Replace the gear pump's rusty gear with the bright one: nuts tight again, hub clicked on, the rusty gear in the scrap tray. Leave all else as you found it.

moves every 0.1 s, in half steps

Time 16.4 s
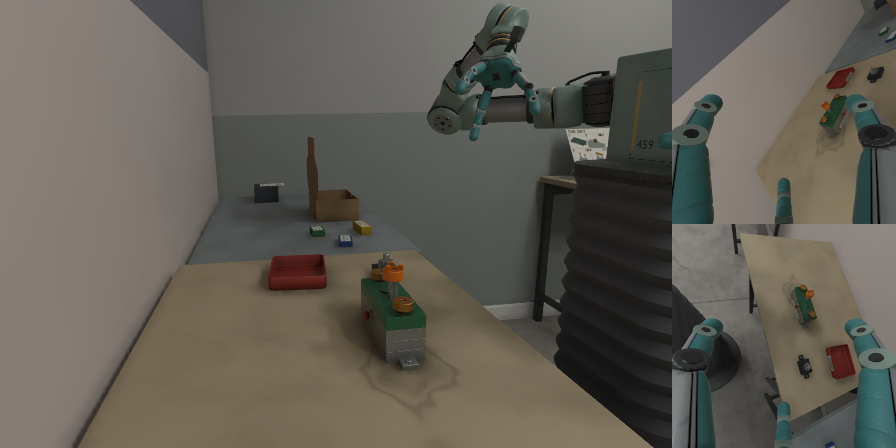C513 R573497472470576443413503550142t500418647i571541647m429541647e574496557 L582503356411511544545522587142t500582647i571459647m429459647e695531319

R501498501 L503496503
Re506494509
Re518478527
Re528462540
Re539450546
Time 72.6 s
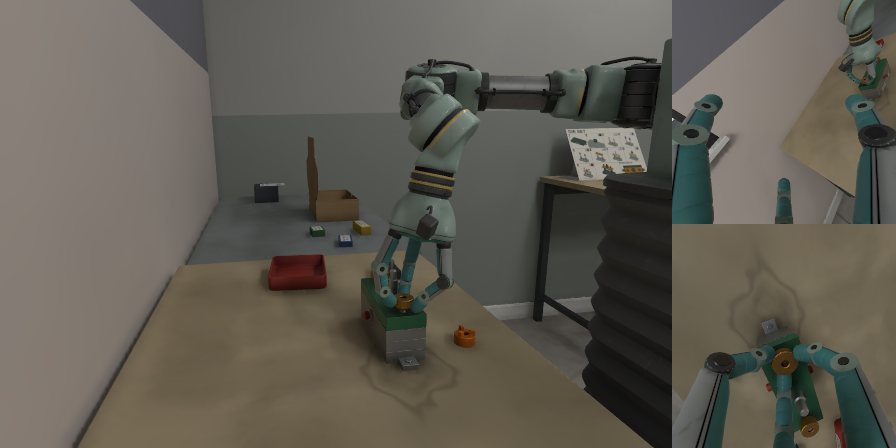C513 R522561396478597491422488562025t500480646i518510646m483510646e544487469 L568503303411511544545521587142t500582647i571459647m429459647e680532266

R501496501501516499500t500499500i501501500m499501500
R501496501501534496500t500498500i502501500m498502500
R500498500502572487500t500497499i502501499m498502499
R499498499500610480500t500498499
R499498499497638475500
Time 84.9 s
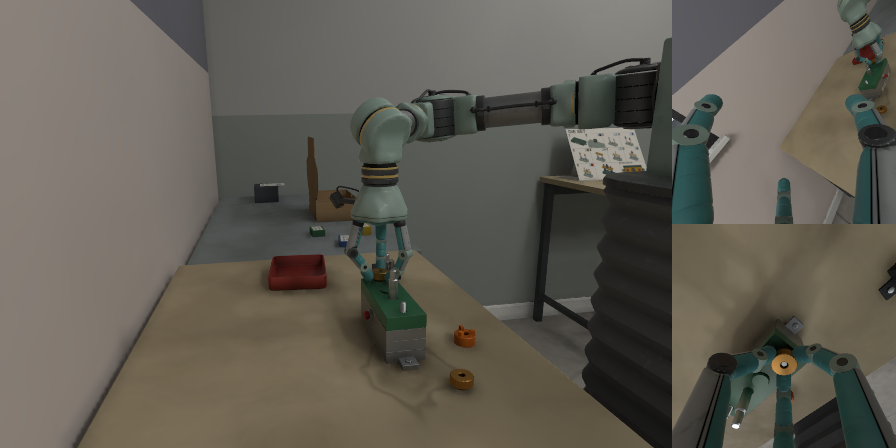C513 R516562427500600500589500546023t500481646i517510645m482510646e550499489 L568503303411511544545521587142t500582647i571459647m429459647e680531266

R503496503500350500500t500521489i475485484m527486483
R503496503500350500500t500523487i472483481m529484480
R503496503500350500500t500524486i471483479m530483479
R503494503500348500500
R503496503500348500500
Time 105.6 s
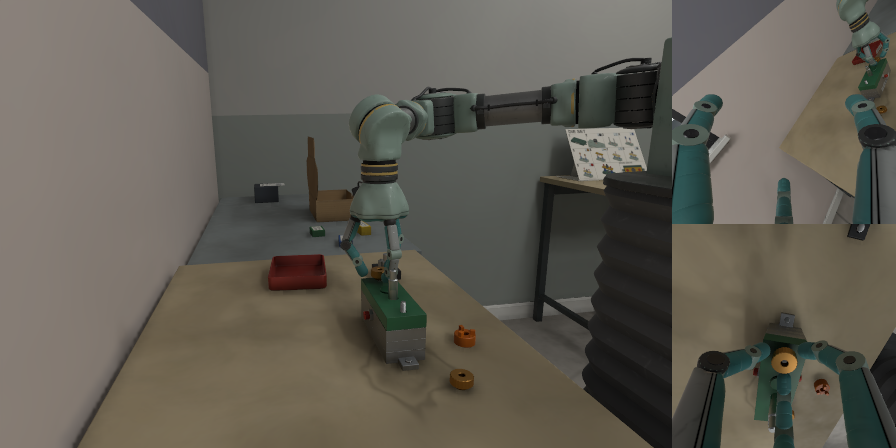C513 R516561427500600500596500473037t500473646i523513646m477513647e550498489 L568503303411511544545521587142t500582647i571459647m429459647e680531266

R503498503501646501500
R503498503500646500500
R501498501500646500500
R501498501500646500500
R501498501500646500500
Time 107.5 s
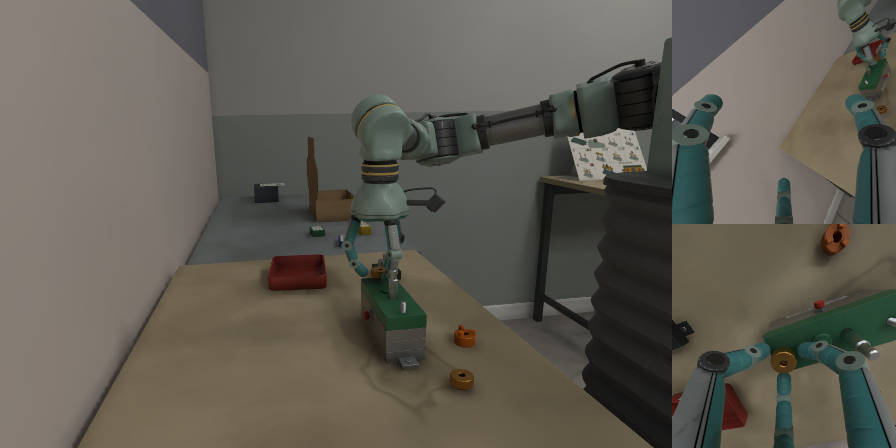C513 R516561427500600500436500423037t500473646i523513646m477513647e552512487 L568503303411511544545521587142t500582647i571459647m429459647e680531266

hold
R503498503
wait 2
Rt500505500i496498500m504497500
R501498501500498500500
Rt500505500m504497500
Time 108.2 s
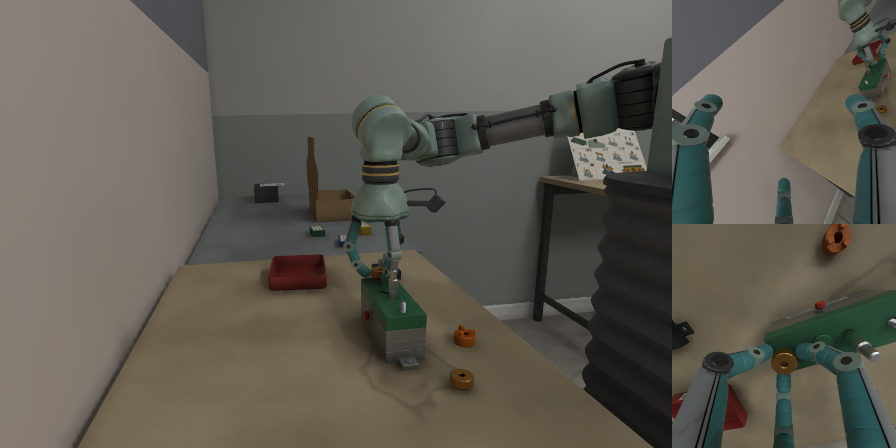C513 R516562427500600500436500423030t500478646i520512646m480511647e552512487 L568503303411511544545521587142t500582647i571459647m429459647e680531266

R501498501500496500500t500505500i496498500m505498500
R503496503500496500500t500505500m505498500
R503496503500494500500t500499500i496498500m501500500
R501498501500484500500t500506497i493496497m508495496
R501498501500466500500t500513494i485491492m517490491
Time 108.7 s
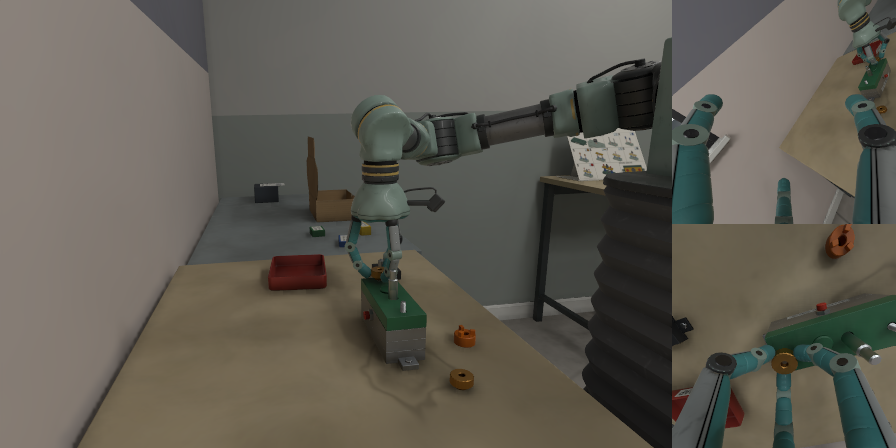C513 R516562427500600500441500419025t500480646i518511647m482510647e552512487 L568503303411511544545521587142t500582647i571459647m429459647e680531266

R501498501500430500500m517491491
R503496503499396501500
R503496503500370500500
R501496501499360499500
R501496501499356499500t500511495i487491493
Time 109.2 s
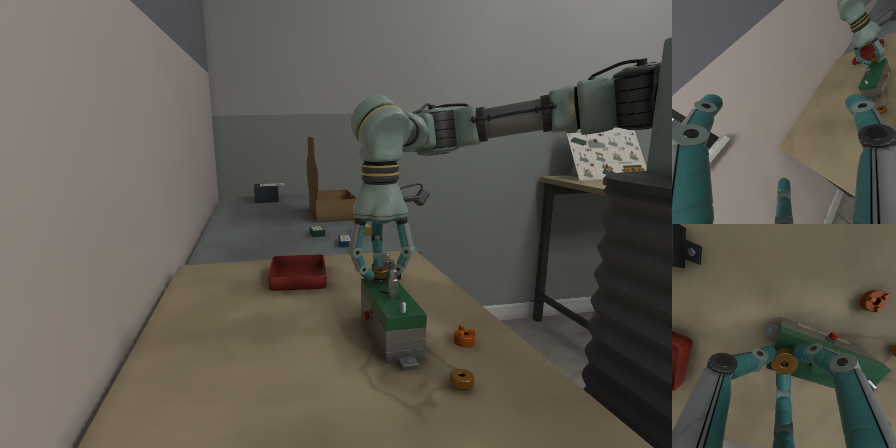C513 R516562427500600500511500401024t500481646i517511646m482510647e551507488 L568503303411511544545521587142t500582647i571459647m429459647e680531266

R501496501499356499500
R503496503499354501500
R503496503499354501500
R503496503500354500500
R503496503500354500500
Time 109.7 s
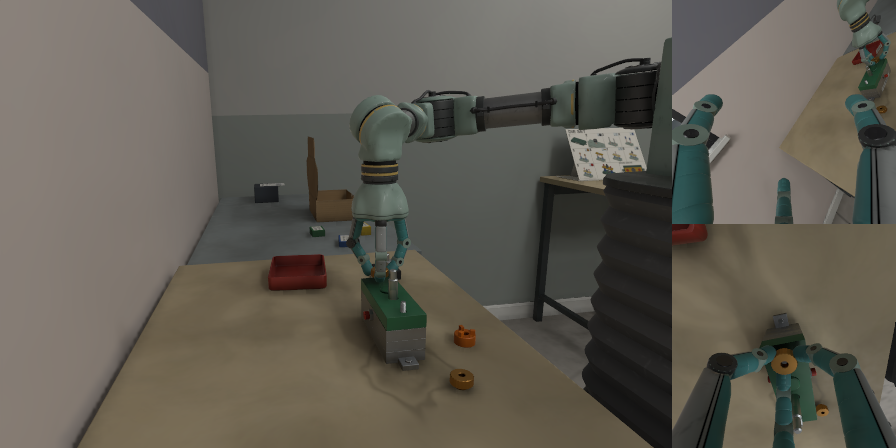C513 R516562427500600500590500456024t500481646i517510646m482509647e551500489 L568503303411511544545521587142t500582647i571459647m429459647e680531266

R503496503500354500500
R503496503500354500500t500513494i485489491m518491490
R503496503500354500500t500512495i486490492m517492491
R503496503500354500500t500514493i484489490m519490489
R503496503500354500500t500516492i482488489m521489488
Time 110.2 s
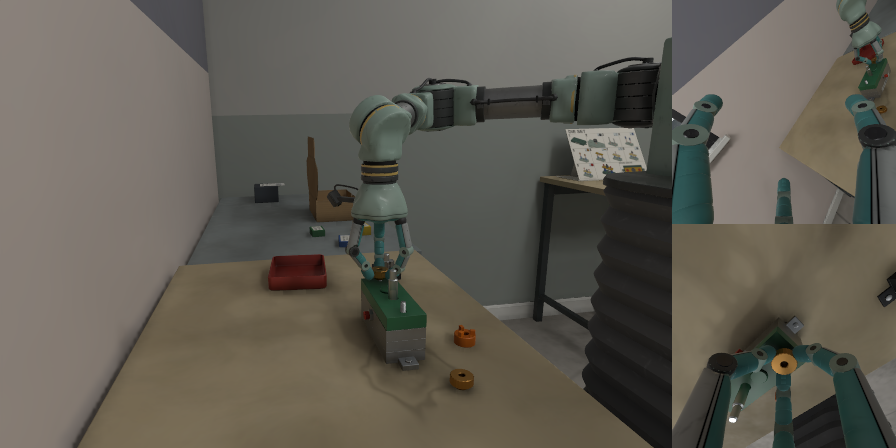C513 R516562427500600500585500552023t500481646i517510646m483509646e550494488 L568503303411511544545521587142t500582647i571459647m429459647e680531266

R503496503499354501500i481488488m522489487
R503496503499354501500
R503496503500356500500
R503496503500356500500t500514494i484490491m519491490
R503496503500354500500t500516492i482489489m520490488
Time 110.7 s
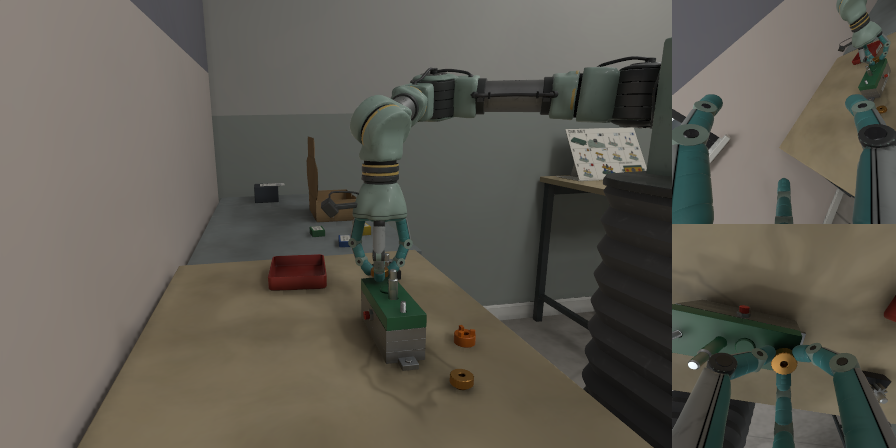C513 R516561427500600500502500600023t500481646i517510646m483509646e550489488 L568503303411511544545521587142t500582647i571459647m429459647e680531266

R503496503500354500500i481488489m521489488
R503496503500354500500t500514493i484490491m518490490
R501496504500354500500t500516492i482489489m520489488
R501496504500354500500t500511495i487491493m515492492
R501496504500354500500
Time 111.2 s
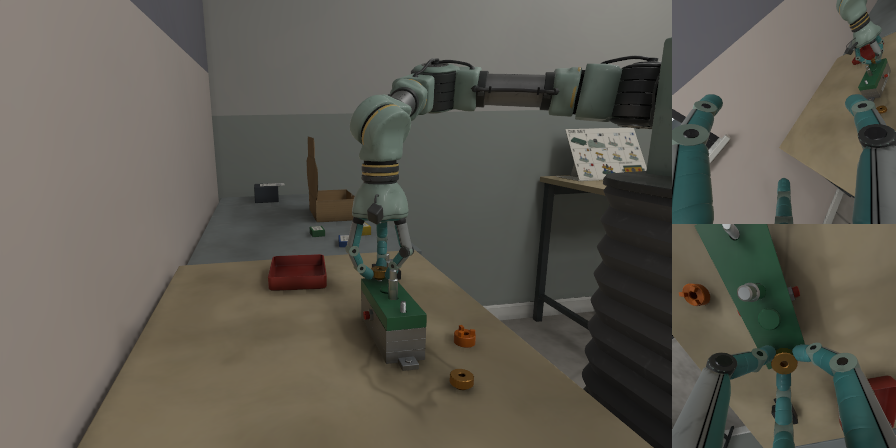C513 R516561427500600500417500555023t500481646i518510646m483509646e550484487 L568503303411511544545521587142t500582647i571459647m429459647e680531266

R501496501500358500500t500512495i486491492m516492492
R501496501500372500500i486492493m515492493
R501496501500394500500
R501496501500430500500m515492492
R501496501500462500500
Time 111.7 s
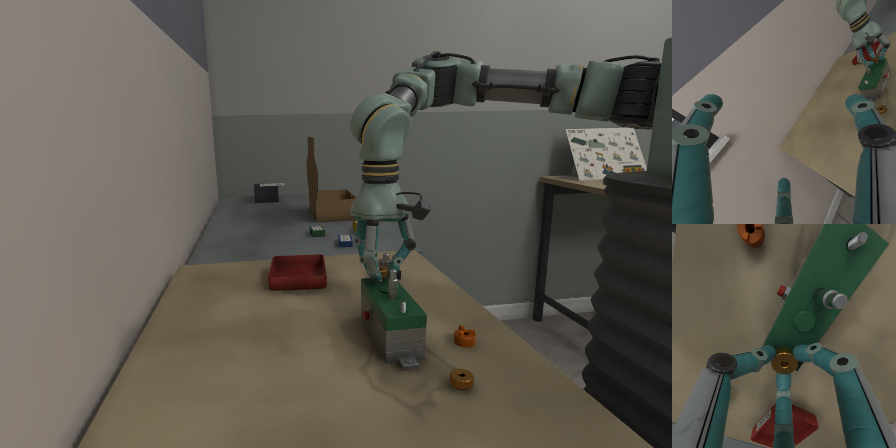C513 R516561427500600500401500483024t500481646i518510646m483510647e550481486 L568503303411511544545521587142t500582647i571459647m429459647e680531266

hold
hold
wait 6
R501494501t500506498i493495497m508496497
R501494501499504501500t500500501i499500500m501500500
R501496501500516500500t500499500i501501500m499501500
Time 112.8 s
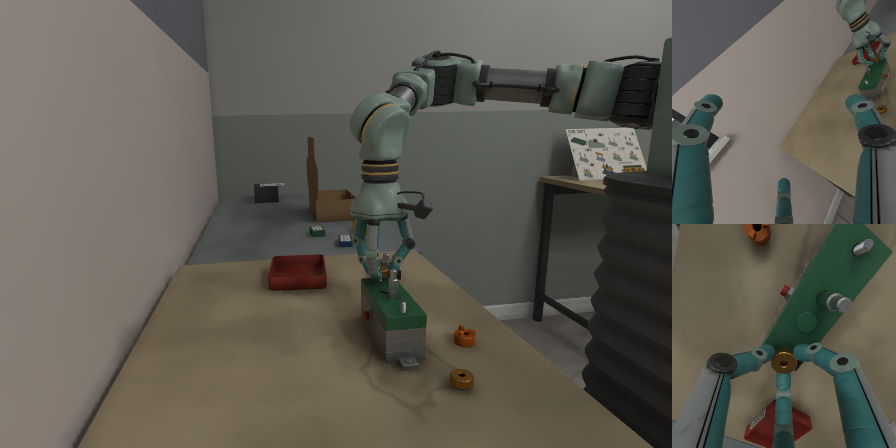C513 R516561427500600500402500481026t500479647i518510647m482510647e549481485 L568503303411511544545521587142t500582647i571459647m429459647e680531266

R501496501500534500500t500498499i502501499m498501499
R501498501500570500500t500497499i503502499m497502499
R501498501500604500500t500495500i504503500m495503500
R503498503500630500500t500496500i503502501m496502500
R503498503500640500500
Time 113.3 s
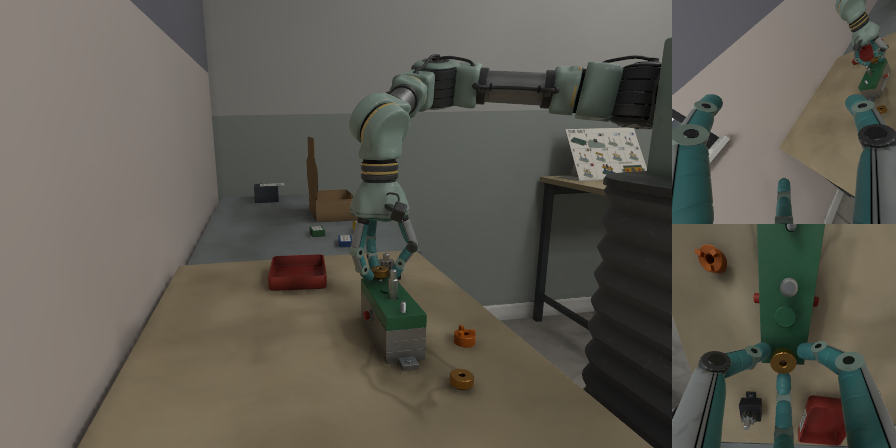C513 R516561427500600500407500538037t500473647i522513646m477513647e549482486 L568503303411511544545521587142t500582647i571459647m429459647e680531266

R503498503500644500500
R503498503500646500500e500530506
R501498501500646500500
R501498501500646500500
R501498501500646500500
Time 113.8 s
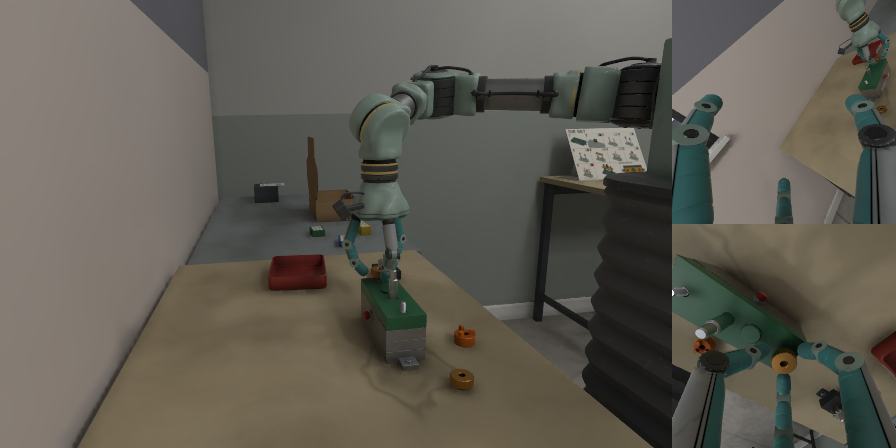C513 R516561427500600500482500598038t500473647i523513647m476513646e550487487 L568503303411511544545521587142t500582647i571459647m429459647e680531266

R503498503501646501500
R503498503501646501500
R503498503500646500500
R501498501500648500500
R501498501500648500500
